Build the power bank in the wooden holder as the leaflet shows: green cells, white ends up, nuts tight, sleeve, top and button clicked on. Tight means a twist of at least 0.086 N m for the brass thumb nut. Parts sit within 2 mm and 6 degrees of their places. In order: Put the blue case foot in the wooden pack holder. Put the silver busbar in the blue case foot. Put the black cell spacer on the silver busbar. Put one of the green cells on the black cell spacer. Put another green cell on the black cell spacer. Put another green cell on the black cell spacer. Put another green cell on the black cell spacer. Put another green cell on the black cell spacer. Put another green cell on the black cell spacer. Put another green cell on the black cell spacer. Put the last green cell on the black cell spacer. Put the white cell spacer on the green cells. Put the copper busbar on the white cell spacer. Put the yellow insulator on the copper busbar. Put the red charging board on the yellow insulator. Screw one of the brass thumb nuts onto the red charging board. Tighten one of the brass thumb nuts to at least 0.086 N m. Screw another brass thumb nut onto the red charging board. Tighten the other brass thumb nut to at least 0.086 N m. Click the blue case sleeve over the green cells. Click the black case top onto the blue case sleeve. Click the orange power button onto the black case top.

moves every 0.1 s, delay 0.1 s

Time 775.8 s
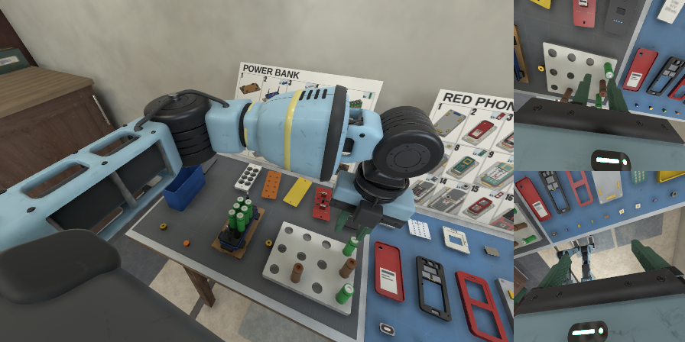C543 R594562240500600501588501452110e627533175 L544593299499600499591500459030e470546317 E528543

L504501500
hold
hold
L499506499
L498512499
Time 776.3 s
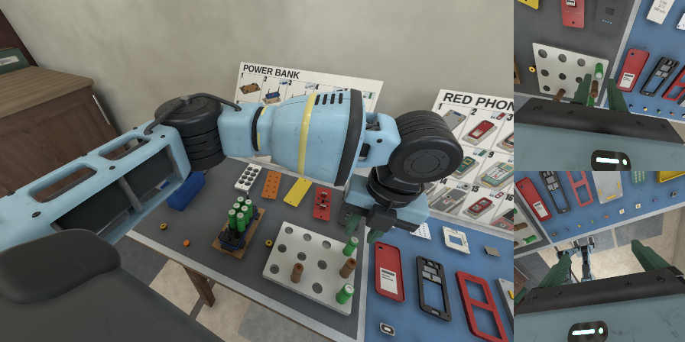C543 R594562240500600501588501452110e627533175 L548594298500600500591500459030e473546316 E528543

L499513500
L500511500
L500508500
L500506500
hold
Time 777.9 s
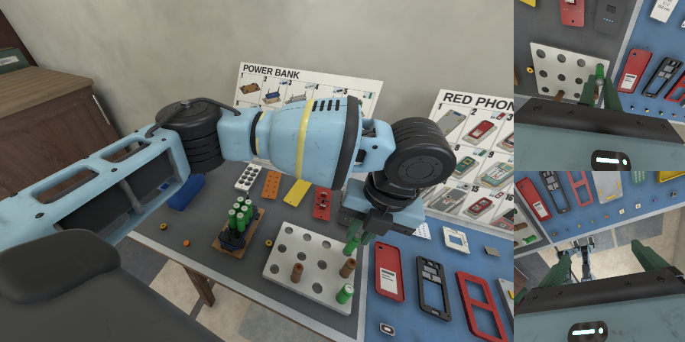C543 R594562240500600501588501452110e627533175 L547594298500600500591500459017e472547316 E528543

L473469505
L460480507
L451490509
L447497509
L445499509e448501510
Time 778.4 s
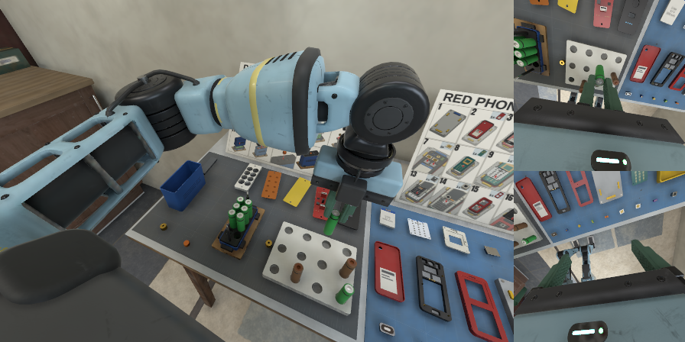C543 R594562240500600501588501452110e627533175 L530580301501600500591499459017e457540322 E528543

L445499509499500501500e447499506
L446500509
L446501509
L448500509
L453500509
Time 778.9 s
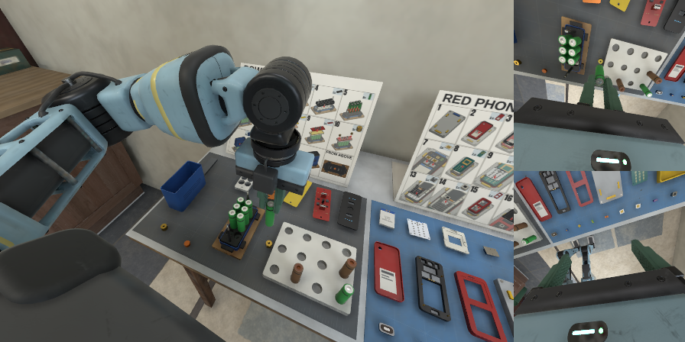C543 R594563240500600501588501452110e627533175 L501581306501600500591500459017e427542325 E528543

L460500507
L472500505
L483500503
L492500501
hold
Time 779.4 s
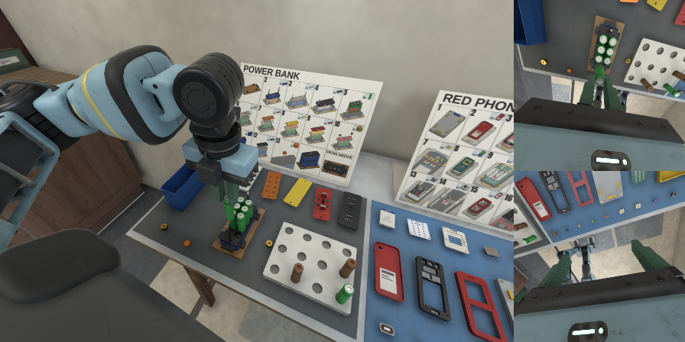C543 R594563240500600501588501452110e627533175 L482581310500600500591500459017e408544321 E528543

hold
hold
L500502500
L500506500
L499515500
L499523500
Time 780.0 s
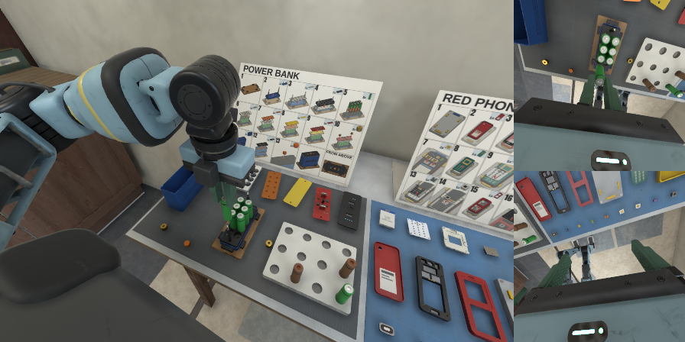C543 R594563240500600501588501452110e627533175 L481582310500600500591500459017e407544321 E528543

L500527500
L500527499e497509499
L499524499
L499518500
L500512500
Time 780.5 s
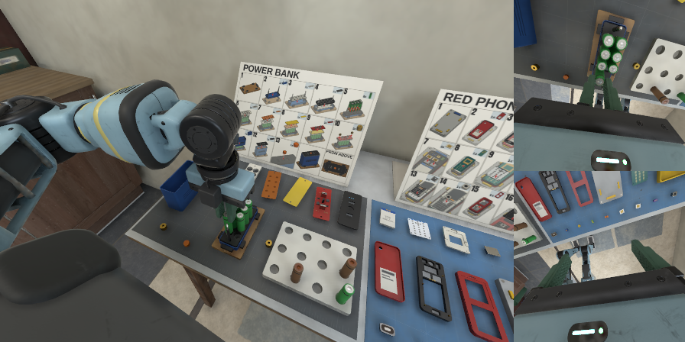C543 R594562240500600501588501452110e627533175 L481595310500600500591500459017e405549320 E528543

L500507500
L500503500
hold
hold
hold
L500500500500501500514
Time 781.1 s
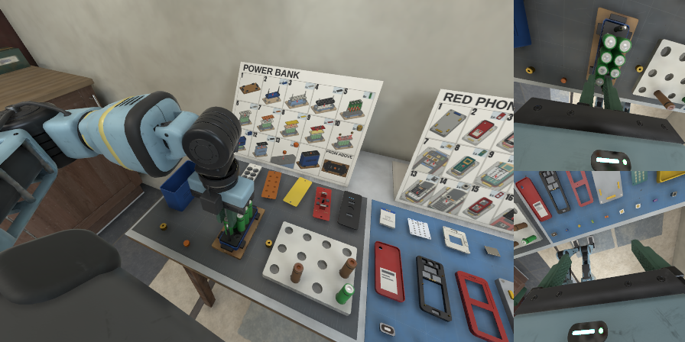C543 R594562240500600501588501452110e627533175 L481598310500600500591500459017e405551320 E528543

L500500500500501500508
hold
hold
hold
hold
L500500500500500500504
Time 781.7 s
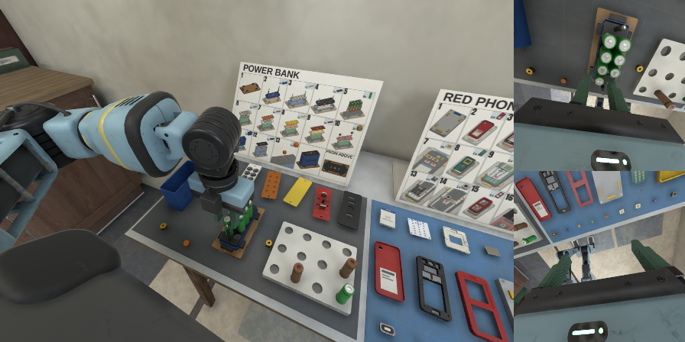C543 R594562240500600501588501452110e627533175 L481598310500600500591500458031e405551320 E528543

hold
L501494500
L501483500
L507477496500499500505
L518479489
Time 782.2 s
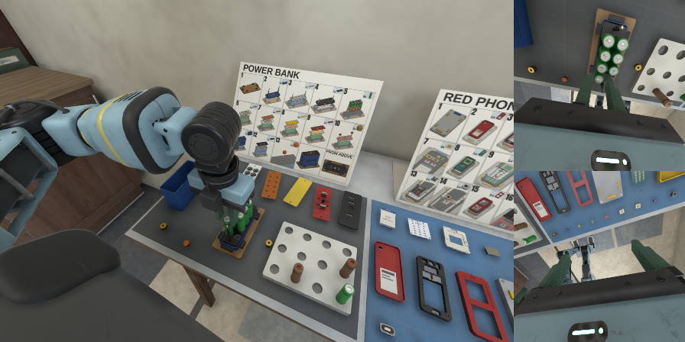C543 R594562240500600501588501452110e627533175 L481595310500600500591500458025e405549320 E528543

L530486482
L539495478e546495511
L542502475e552497508
L543504474e553500505
L542505475e550502502
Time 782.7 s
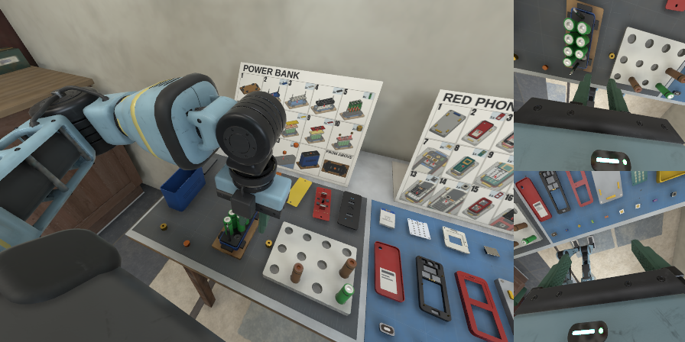C543 R594562240500600501588501452110e627533175 L498589300500600500591500459030e426547325 E528543

L542505475e551501498
L542505474
L542505475
L542505475
L541505475
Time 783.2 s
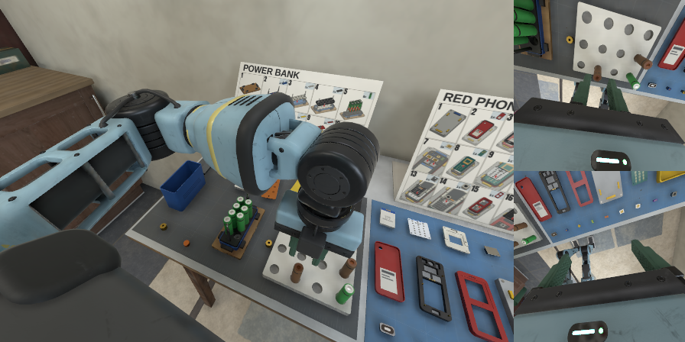C543 R594562240500600501588501452110e627533175 L520592286499600500591500459030e454547323 E528543

L535504478
L526503484
L516502491
hold
L501500500
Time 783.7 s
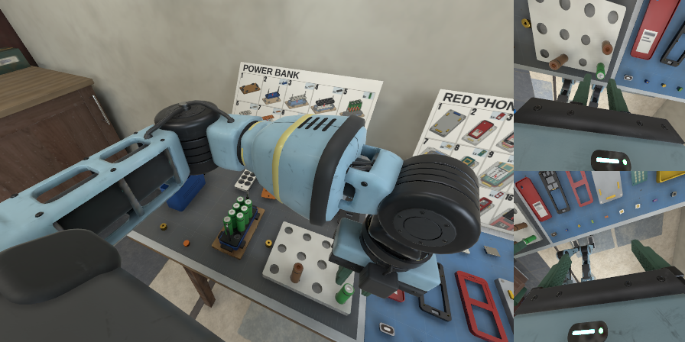C543 R594562240500600501588501452110e627533175 L537594275499600499591500459030e472548316 E528543

L500500500e500496500
hold
hold
L499506500
L498512500
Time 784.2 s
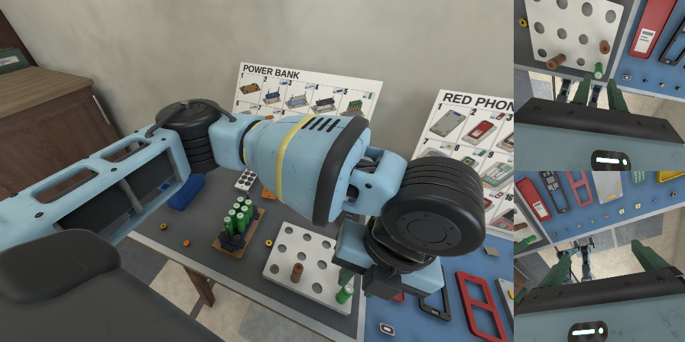C543 R594562240500600501588501452110e627533175 L537594275500600499591500459030e472548316 E528543

L498514500
L499512500
L500508500
L500505500
L500503500
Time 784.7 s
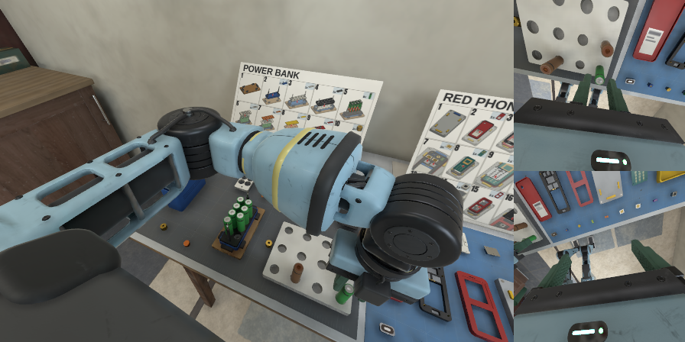C543 R594562240500600501588501452110e627533175 L537600275500600499591500459030e472551316 E528543

hold
hold
L500500500501500500479
hold
hold
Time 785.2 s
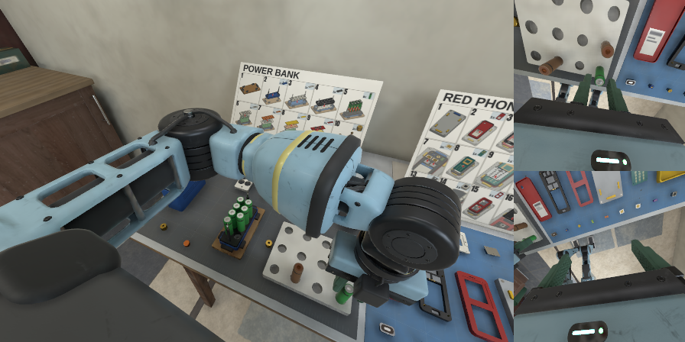C543 R594562240500600501588501452110e627533175 L537601275500600500591500459022e472551316 E528543

hold
L500499500
L500494500
L500488500
L498478501
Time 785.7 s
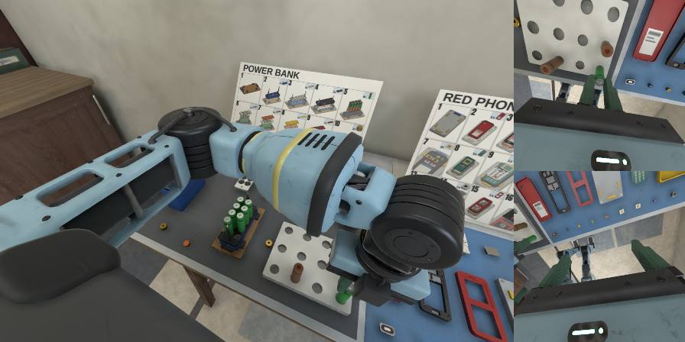C543 R594562240500600501588501452110e627533175 L537599275500600500591500459017e472551316 E528543

L494468503
L486465509
L478469514
L470477520e467486513
L463486524e455478514
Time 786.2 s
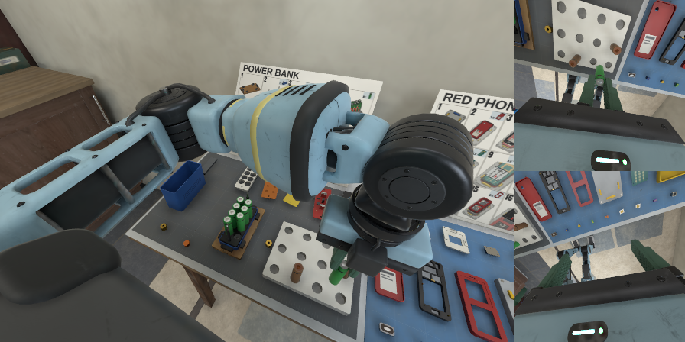C543 R594562240500600501588501452110e627533175 L529583280500600500591500459017e466543319 E528543

L459493526499500501500e451484512
L459496526e450497510
L458499526e450504507
L459499526e451502503
L459499526
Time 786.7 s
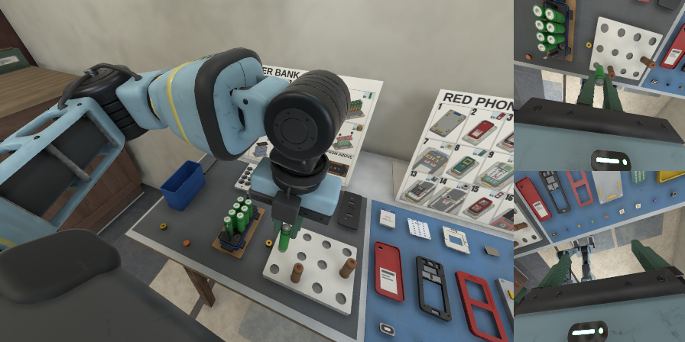C543 R594562240500600501588501452110e627533175 L507580294500600500591500458017e440539325 E528543

L459500525
L464500522
L470500519
L479500513
L488499508500500500500
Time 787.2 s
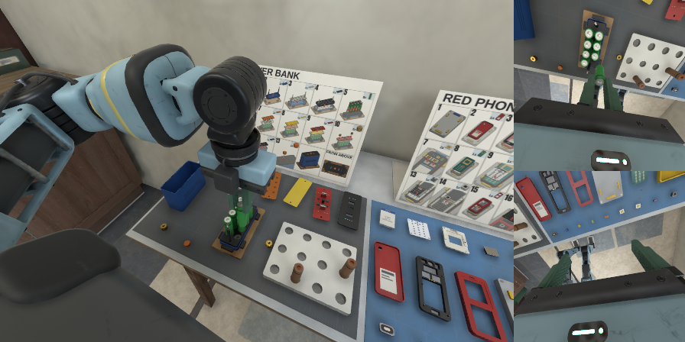C543 R594563240500600501588501452110e627533175 L488581307500600500591500458017e416541323 E528543

L495499504
hold
hold
L500503500
L499507499
L499515499
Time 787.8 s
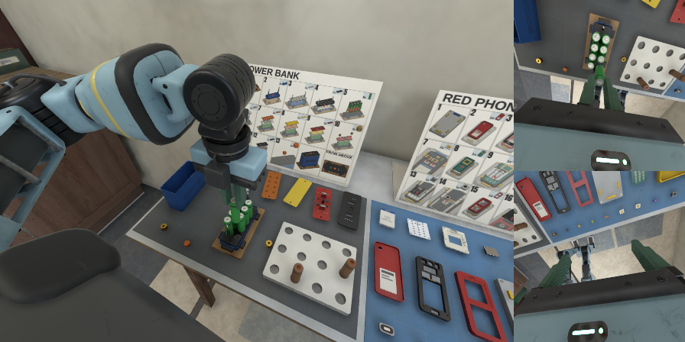C543 R594563240500600501588501452110e627533175 L486581308500600500591500458017e412542322 E528543

L500523500
L500527500
L500526500
L499520500
L500514500
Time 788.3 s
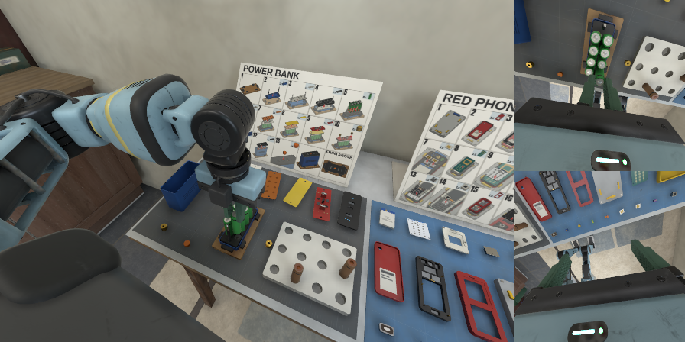C543 R594563240500600501588501452110e627533175 L486592308500600500591500459017e411548322 E528543

L500508500
L500504500
L500502500
hold
hold
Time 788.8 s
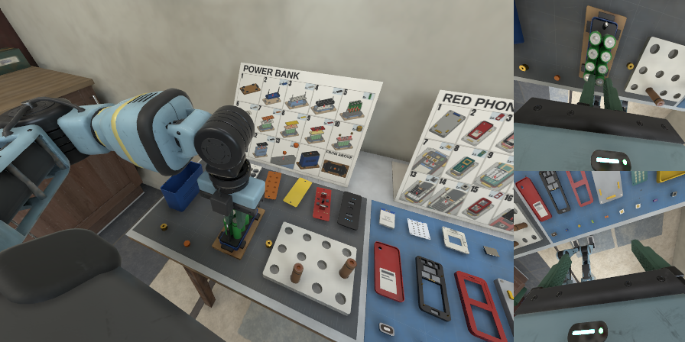C543 R594563240500600501588501452110e627533175 L486597308500600500591500459017e410550322 E528543

L500500500500500500514
L500500500500500500508
hold
hold
L500498500
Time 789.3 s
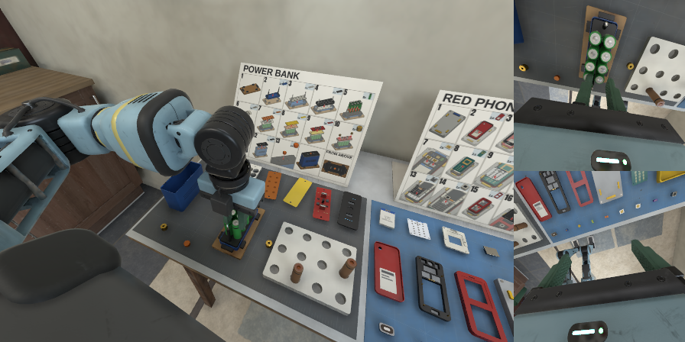C543 R594563240500600501588501452110e627533175 L486597308500600500591500459025e410550322 E528543

L500487500e499490501
L501478503500500500528
L502480517
L503489534
L504499546500499500500
